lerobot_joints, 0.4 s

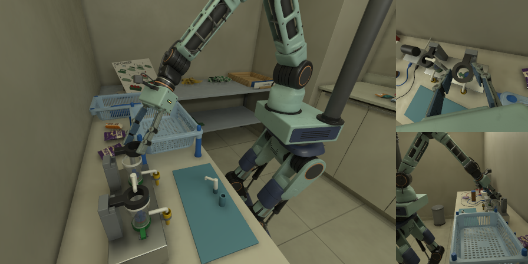R joints -23 31 -20 111 -91 -32 -111, 620 183 216, 49 45 -75, 68 -73 0, 57. Torso joints 363. Base. Camera 515 655 509, -15 -86 -49, -99 16 3
{"j1.pos": -23.4, "j2.pos": 31.2, "j3.pos": -20.1, "j4.pos": 110.8, "j5.pos": -91.5, "j6.pos": -31.9, "j7.pos": -110.6, "grip.pos": 41, "t1.pos": 362.6, "forward.pos": 0.0, "left.pos": 0.0, "turn_left.pos": 0.0}

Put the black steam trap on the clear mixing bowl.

{"j1.pos": -23.3, "j2.pos": 32.1, "j3.pos": -20.0, "j4.pos": 109.9, "j5.pos": -91.0, "j6.pos": -31.9, "j7.pos": -110.8, "grip.pos": 35, "t1.pos": 362.6, "forward.pos": 0.0, "left.pos": 0.1, "turn_left.pos": 0.0}
